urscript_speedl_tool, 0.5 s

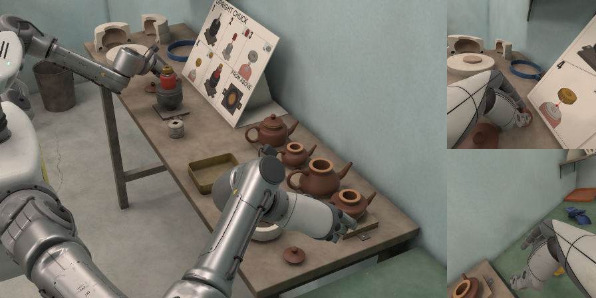R 196 734 836, 45 67 59, 80 -1 -60, 37, tips 13 14 134, 16 87 136, 7 47 80, -11 43 71. L -195 887 1768, 69 69 20, 26 3 -97, 2, tips 16 -36 134, 18 -62 135, 7 -47 72, -11 -44 64. Base. Camera 1766, -1 56 83, 100 3 0

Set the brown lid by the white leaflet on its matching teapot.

speedl(in_tool([0.000, 0.000, 0.000, 0.00, 0.00, 0.00]), a=5) # right
rq_move(163) # right
set_thumb([0.000, 0.000, 0.000]) # right
set_index([0.000, 0.000, 0.000]) # right
set_middle([0.000, 0.000, 0.000]) # right
set_ring([0.000, 0.000, 0.000]) # right
speedl(in_tool([0.125, 0.066, -0.085, -0.11, -0.02, 0.12]), a=5) # left
rq_move(255) # left
set_thumb([0.000, 0.000, 0.000]) # left
set_index([0.000, 0.000, 0.000]) # left
set_middle([0.000, -0.002, -0.008]) # left
set_ring([0.000, -0.001, -0.005]) # left
set_base([0.000, 0.000, 0.000])
